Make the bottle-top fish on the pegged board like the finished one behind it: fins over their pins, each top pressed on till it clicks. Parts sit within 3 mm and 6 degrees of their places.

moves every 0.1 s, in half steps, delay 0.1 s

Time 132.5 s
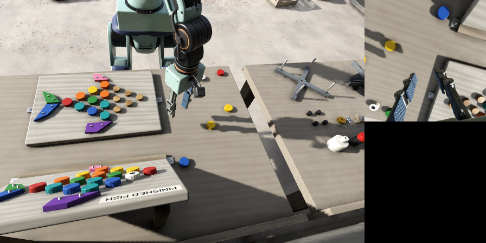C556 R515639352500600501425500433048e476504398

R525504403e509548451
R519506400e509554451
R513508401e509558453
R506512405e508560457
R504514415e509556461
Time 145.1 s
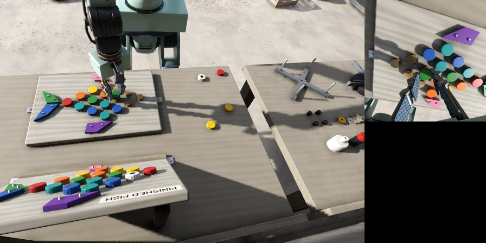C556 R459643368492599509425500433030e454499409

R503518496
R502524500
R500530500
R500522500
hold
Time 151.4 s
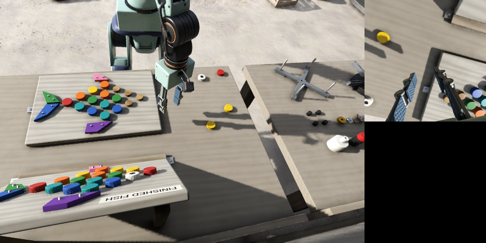C556 R510639357500600500425500433048e474502401

R597502480
R596506479
R591512481
R581516483
R562520485
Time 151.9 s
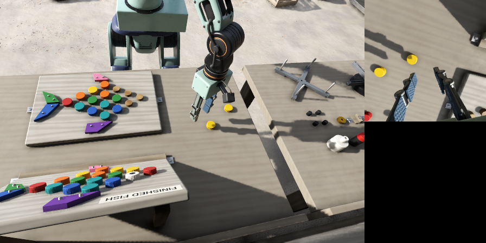C556 R536641352500600500425500433048e487510393

R543522490
R521516496
R506506499
hold
hold
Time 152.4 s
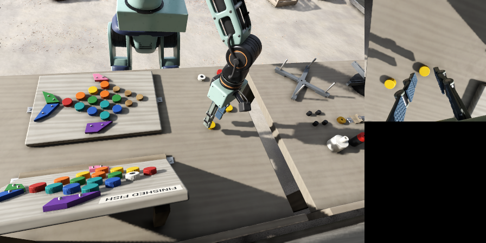C556 R546645350500600500425500433048e494515389

R502518500
R504534501
R504538501
R500528500
R500516500
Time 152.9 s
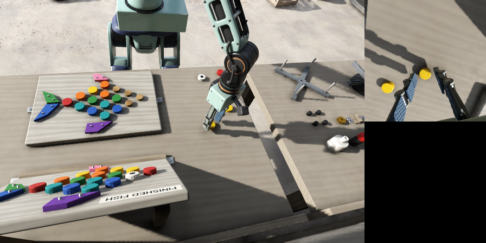C556 R547650350500600500425500433048e496518387

hold
R500500500
R500500500500500500460
R500500500500500500460
R500500500502500500460
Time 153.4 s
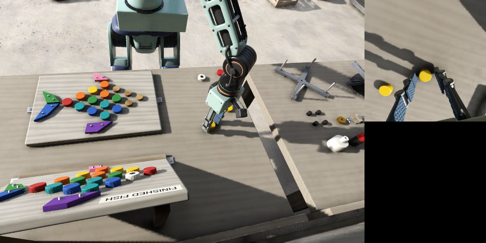C556 R547652350500600499425500433045e497519387

R500500500500500500466
R500500500500500500500
hold
R498498500
R498482500
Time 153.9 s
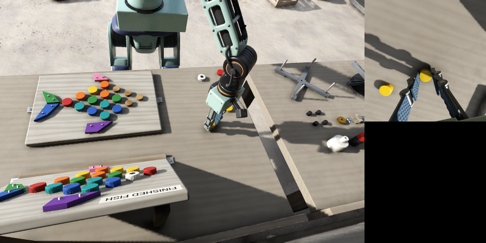C556 R547652350500600500425500433031e497520386

R496462501
R478450508
R456448516
R432460524
R415474529
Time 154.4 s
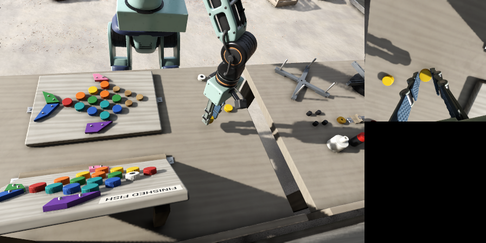C556 R542643351500600499425500433030e491512392

R409488531
R407496531e446470528
R407502531e448476527
R407502531
R407500531
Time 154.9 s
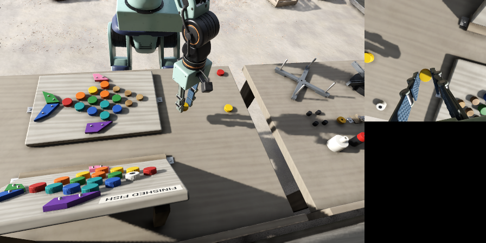C556 R517639360501600500425500433030e477502401

R406500533
R409500531
R407500531
R407500531
R406500533
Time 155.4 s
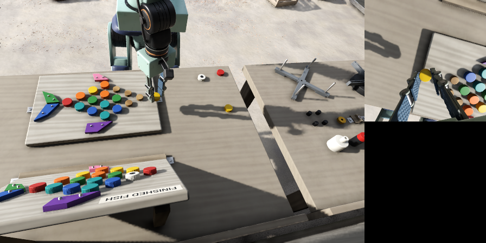C556 R492639368501600500425500433030e466496410

R407502531
R409504531
R415506529
R419508527
R435512522
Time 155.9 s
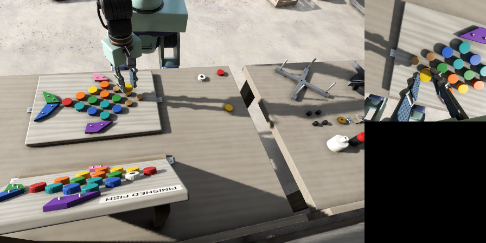C556 R467640377501600500425500433030e455494419

R454512516
R476508508
hold
hold
hold
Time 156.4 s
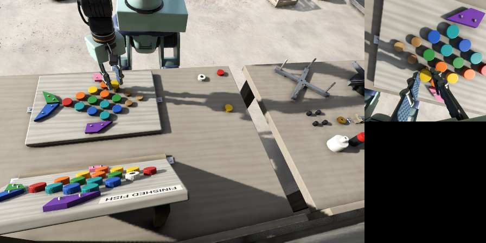C556 R456642380500600500425500433030e450494420

R505506497
R507514495
R505518493
R503518494
R502524498
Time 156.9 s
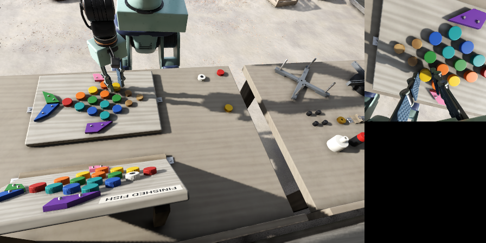C556 R457644380500600500425500433030e450496417

R500528500498500500500
R500520500
R500516500
R500506500
R500498500e491500506
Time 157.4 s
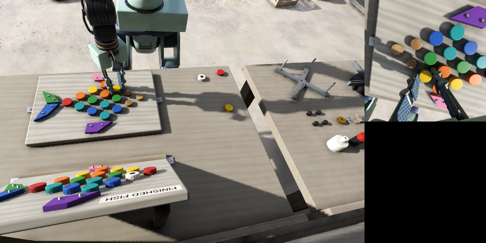C556 R457648379500600500425500433031e450497414

R500496500
hold
hold
R500496500500500500510
R500496500500500500506
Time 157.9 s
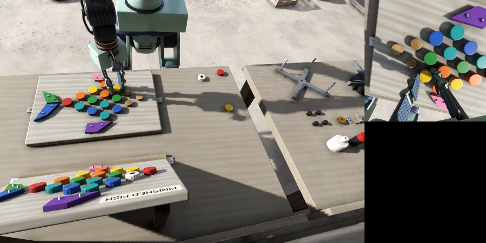C556 R457648379500600500425500433031e449497415

R500496500
hold
R502490500
R506472501
R524464503500500500511
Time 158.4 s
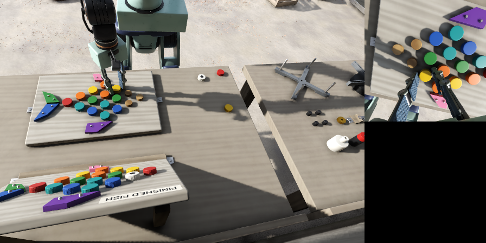C556 R457646379500600500425500434037e450497416

R552468506
R578480509
R593490514
R599496517
R600500521
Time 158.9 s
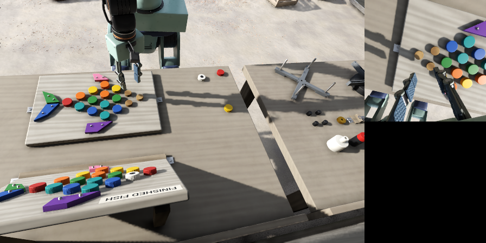C556 R473639381500600500425499434048e459492421

R601500525
R598500529
R596500530
R597502535
R595502536
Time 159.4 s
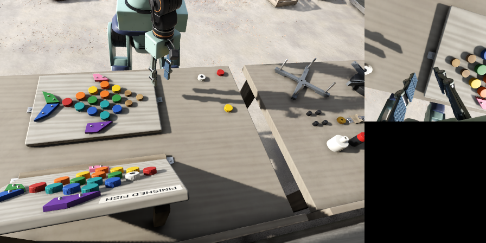C556 R497639387499600500425499434048e474491419

R592500540e544504494
R591502544e546506494
R591506548e552510496
R584510549
R577512545
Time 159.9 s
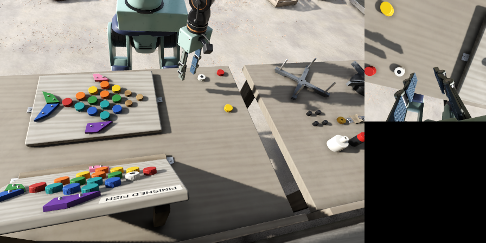C556 R523639399500600499425499434048e489492419

R564518541
R547522531
R529518520
R513510509
R502502500500500500500
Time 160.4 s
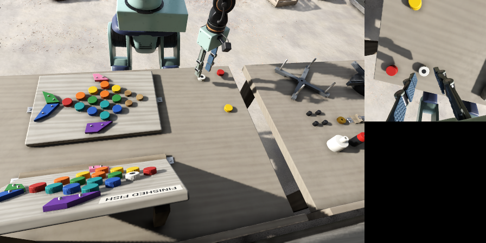C556 R541644410500600500425500434048e502495418

R498500500
R500500500
hold
R500510500
R500528500
R500538500
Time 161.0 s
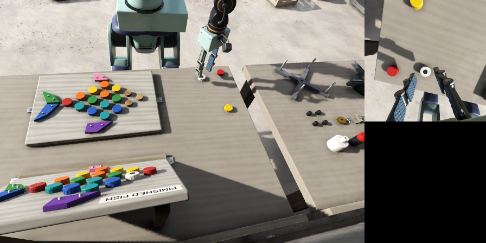C556 R541645410500600500425500434048e504496417

R500534500
R500522500
hold
hold
hold
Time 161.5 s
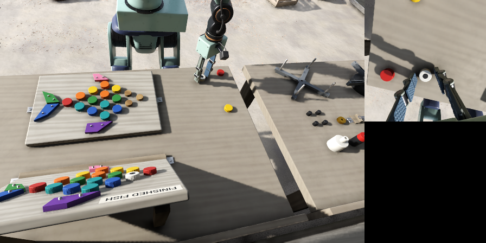C556 R541653410500600500425500434048e510500415

R498500500500500500460
R498500500500500500460
R500500500500500500460
R500500500500500500460
hold
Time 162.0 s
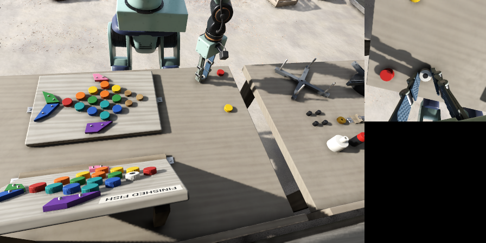C556 R541652410500600500425500434031e510500415

R500500500
R500490500
R500472500
R489456494
R471448482
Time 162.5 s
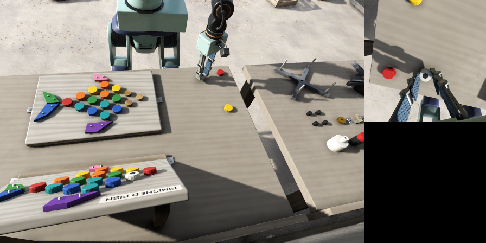C556 R541650410500600500425500434031e508498416

R451454468
R433468457
R422482451
R416494449
R416498447
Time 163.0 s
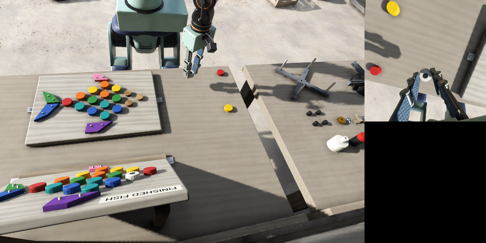C556 R524639399501600500425500434031e489492419

R418500448
R416500447e445504490
R418500448e445506490
R416500447e451506493
R416500447e452506493
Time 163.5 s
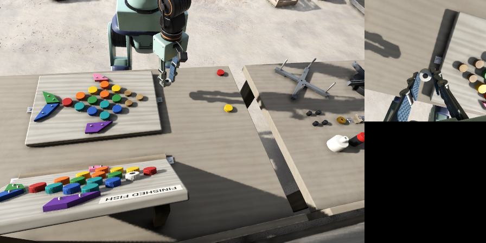C556 R501639385500600500425500434031e474492416

R418500448500500500500e453508491
R416502447e453512491
R418504450e455514489
R425506453e459516488
R436510459e464516485
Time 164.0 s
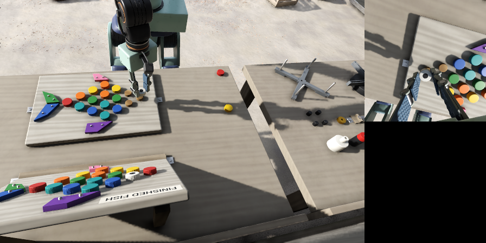C556 R479640371501600501425501434031e460495414

R449514468
R469512480
hold
R498500500
hold
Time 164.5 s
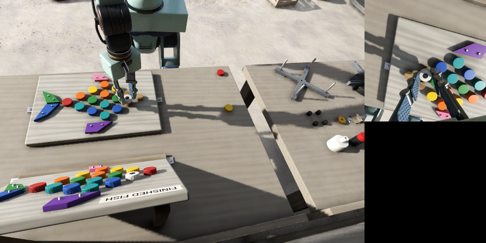C556 R470642365500600500425500434031e453499410

R500500500
R502504498
R505510497
R505514495
R505516495
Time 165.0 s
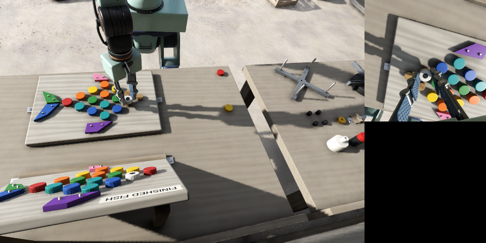C556 R470643365500600500425500434031e453499409

R505522497
R500530500
R500526500
R500520500
R500514500
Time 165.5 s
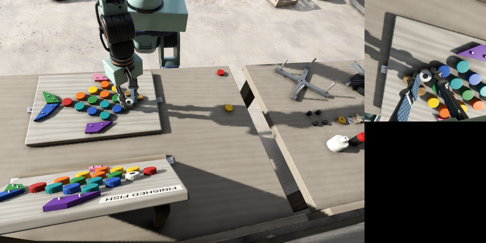C556 R470648364500600500425500433031e454502405

R500502500
R500496500
R500494500
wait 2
R500494500500500500510
R500494500500500500506
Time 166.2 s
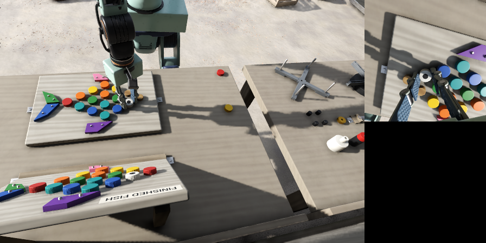C556 R470648364500600500425500433031e454502406

hold
hold
R502490500
R506472501
R526464503500500500511
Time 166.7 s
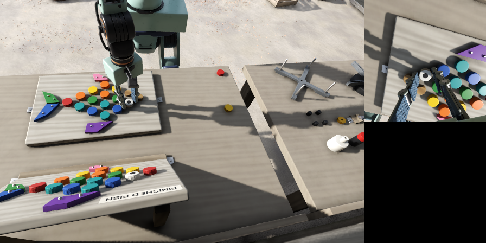C556 R471647364500600500425500433037e454501407

R556468505
R584480506
R600490507
R604496508
R608500508
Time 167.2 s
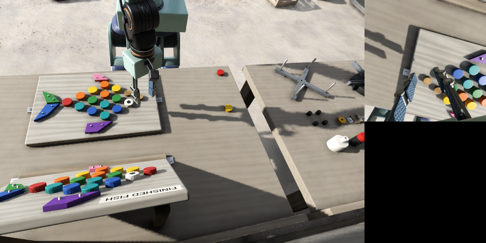C556 R487639365500600500425500434048e463497409

R608500508e547510478
R609500506
R609500506
R606502508
R606500508
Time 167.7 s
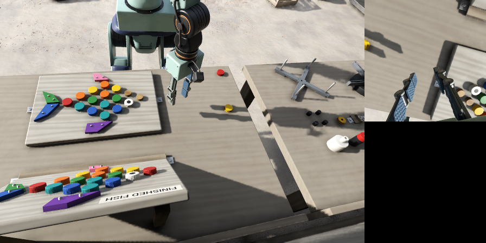C556 R517639368500600500425500434048e478499404

R609500506
R607502506
R608504508
R602508507
R599512506e554534482
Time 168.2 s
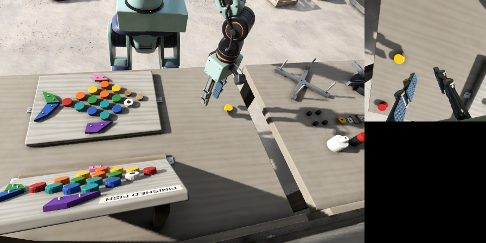C556 R544639370500600500425500434048e495505400

R580518505
R558524503
R536522503
hold
hold
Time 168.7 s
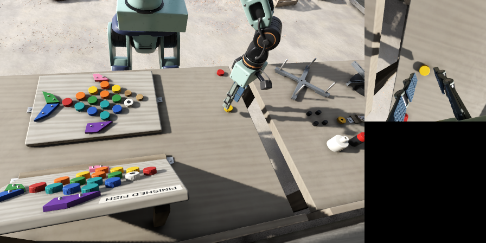C556 R566645371500600500425500434048e508514396

hold
hold
R500518500
R498536500
R500538500
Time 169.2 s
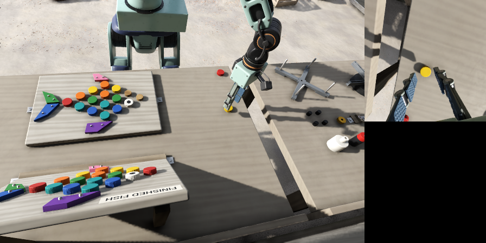C556 R566645371500600500425500434048e508514395

R498528500
R498514500
hold
hold
R500500500500500500460
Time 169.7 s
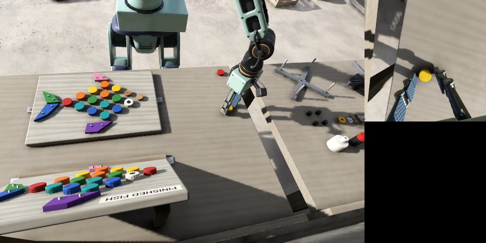C556 R566652371500600500425500433048e510518394

R500500500500500500460
R500500500500500500460
R500500500500500500466
hold
hold
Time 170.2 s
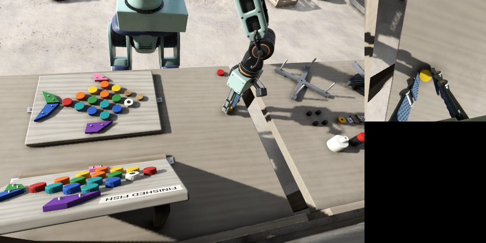C556 R566652371500600500425500433031e510518394

R500498500
R500480502
R496460501
R475450501
R451448503
R426460504
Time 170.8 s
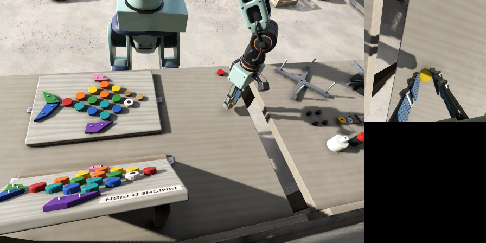C556 R565647371501600500425500433030e507513396

R407476505
R399490505
R399496507e440474515
R399500507
R399502505
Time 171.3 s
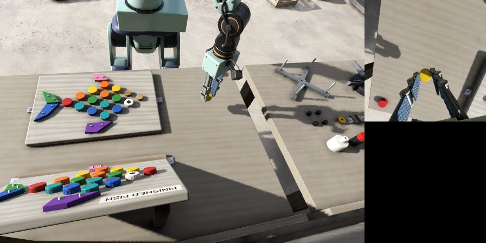C556 R539639373501600500425500434030e490502403

R397502505
R399500505
R399500505
R399500505
R397500507
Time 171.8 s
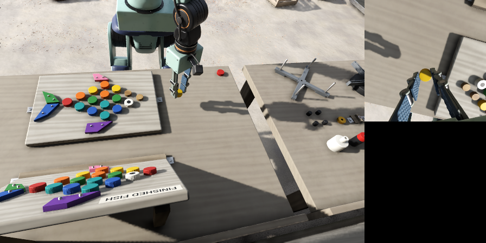C556 R512639374501600500425501433030e476496409

R399500505
R399502505
R401502506
R405504506
R413508506
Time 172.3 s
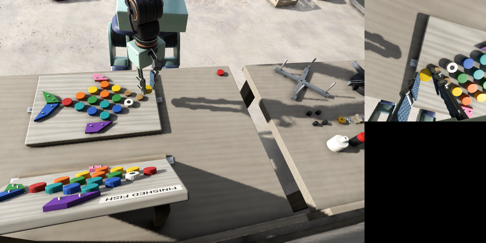C556 R487639376501600500425501433030e463494415

R430512503
R449514502
R473510501
hold
hold
